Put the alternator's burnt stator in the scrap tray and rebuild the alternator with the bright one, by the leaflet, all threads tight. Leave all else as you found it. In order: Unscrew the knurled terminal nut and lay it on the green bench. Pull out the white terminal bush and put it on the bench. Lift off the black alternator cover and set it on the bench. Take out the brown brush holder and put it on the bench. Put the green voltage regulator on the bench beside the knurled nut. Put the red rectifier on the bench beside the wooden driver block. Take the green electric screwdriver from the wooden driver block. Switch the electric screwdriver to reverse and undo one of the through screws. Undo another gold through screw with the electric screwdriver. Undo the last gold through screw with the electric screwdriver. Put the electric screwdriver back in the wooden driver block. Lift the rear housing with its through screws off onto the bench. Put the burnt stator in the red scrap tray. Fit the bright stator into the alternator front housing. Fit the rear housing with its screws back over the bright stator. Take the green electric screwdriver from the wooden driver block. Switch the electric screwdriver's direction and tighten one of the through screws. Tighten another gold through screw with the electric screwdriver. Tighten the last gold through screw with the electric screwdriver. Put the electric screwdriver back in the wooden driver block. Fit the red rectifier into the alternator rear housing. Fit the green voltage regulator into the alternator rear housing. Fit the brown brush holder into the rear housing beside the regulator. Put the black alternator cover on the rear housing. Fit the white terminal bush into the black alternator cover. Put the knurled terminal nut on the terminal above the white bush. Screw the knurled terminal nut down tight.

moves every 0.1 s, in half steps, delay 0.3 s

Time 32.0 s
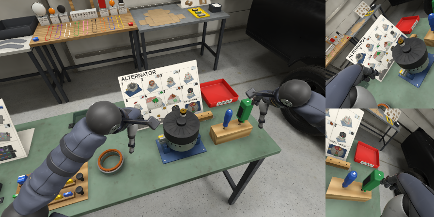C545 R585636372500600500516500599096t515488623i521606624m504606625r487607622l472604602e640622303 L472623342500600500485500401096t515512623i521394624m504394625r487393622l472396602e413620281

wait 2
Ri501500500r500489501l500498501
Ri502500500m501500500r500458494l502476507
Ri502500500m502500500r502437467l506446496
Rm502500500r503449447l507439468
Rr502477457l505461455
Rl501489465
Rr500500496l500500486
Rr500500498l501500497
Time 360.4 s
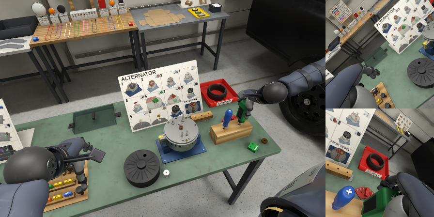C545 R584655397497600503499497600065t515507624i521586626m504587626r487588621l472589609e661579382 L439621314500600500518500402096t515512623i524394624m506394625r490460566l478461559e454579212

R499432498
R500448500e508474493
R500468500
R500486500
hold
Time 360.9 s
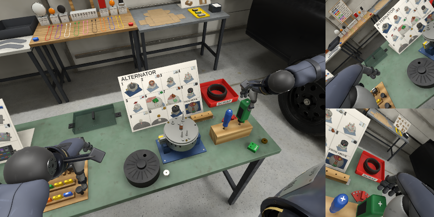C545 R584641396497600503499497600065t515507624i521586626m504587626r487588621l472589609e664574380 L439621314500600500518500402096t515512623i524394624m506394625r490460566l478461559e454580212

hold
hold
hold
R500502500
hold
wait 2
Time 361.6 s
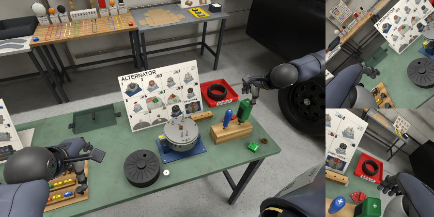C545 R584638396497600503499497600065t515507624i521586626m504587626r487588621l472589609e664573380 L439621314500600500518500402096t515512623i524394624m506394625r490460566l478461559e454580212

Rt500499500i500501500
Rt500495501i500506501m500503500r500493499
Rt500489500i501512500m501509500r501470489l503481501
Rt500485499i502513500m502515500r502455466l507456487
Rt501486498i502513498m502515499r502463451l507452463
Rm501510499r502484459l502473453
Rl500493468
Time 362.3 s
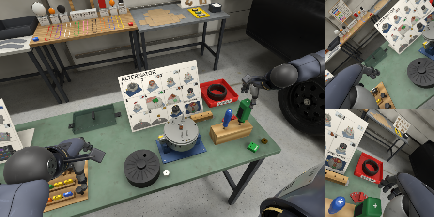C545 R584638396497600503499497600085t515497624i522598626m505596626r488557608l476566609e664573380 L439621314500600500518500402096t515512623i524394624m506394625r490460566l478461559e454580212

Rt500499500m500502500r500500494l500501487
Rr500500498l501500498
Rl501500498
Rr500500499l501500498
B504500505
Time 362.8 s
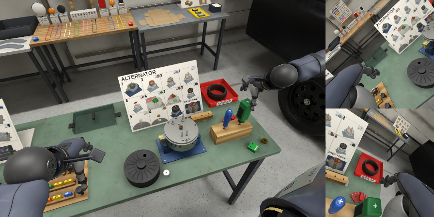C545 R584638396497600503499497600096t515487623i524606624m506606625r490540567l478538563e664573380 L439621314500600500518500402096t515512623i524394624m506394625r490460566l478461559e454580212

Rl500500498 B515500518
B528501535
R492504509l500501499 L493504506 B532502546
B525501539
hold
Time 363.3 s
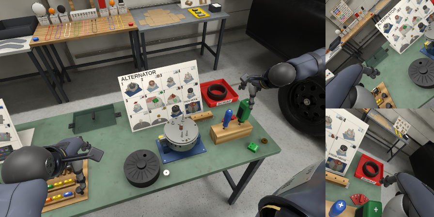C545 R578637401496600503496497600096t515488623i524606624m506607625r490540566l479538560e657573388 L436620313500600500521500402096t515512623i524394624m506394625r490460566l478461559e452580213

L507494490
R520492484 L518490484
R518494491
hold
hold
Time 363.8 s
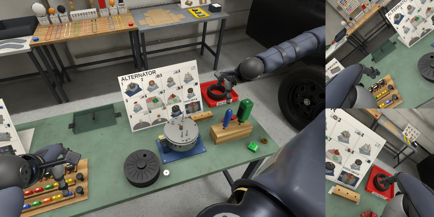C545 R563638406497600503489497599096t515488623i524606624m506607625r490540566l479539560e645573398 L428621309501600500528500404096t515512623i524394624m506394625r490460566l478461559e454580209

hold
hold
hold
hold
R506500507500488500500t500505501i500494501m500494500
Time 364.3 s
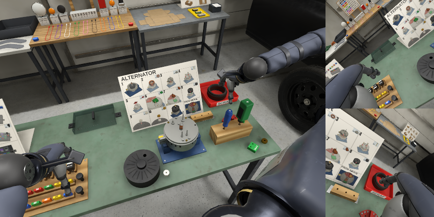C545 R563638407497600502489497599096t515488623i524606624m506607625r490540566l479539560e646573398 L428621311501600499528499404096t515512623i524394624m506394625r490460566l478461559e453580210

R508500512499474498500t500512501i500488501m500487500
R512498513500466500500i500487500m500487500
R518496511500464500500t500513500i500489500m500488500
R520494511500462500500t500513500i500488500m500488500
R518494511500462500500t500514500i500487500m500488500
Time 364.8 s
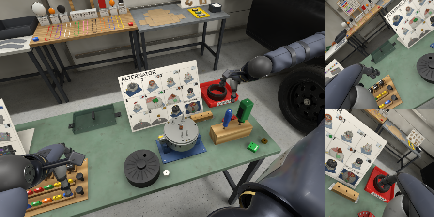C545 R566638408497600502473497596081t515498624i524594625m506595625r490540566l479539560e653574394 L428621310501600500528500404096t515512623i524394624m506394625r490460566l478461559e453580210

R514496513502464499500t500513500i500488500m500488500
R515498515502464499500t500511500i500488500m500488500
R515498515500462500500t500510500i500488500m500488500
R516496512500462500500t500509500i500490500m500489500
R518494511500462500500t500508500i500495500m500495500
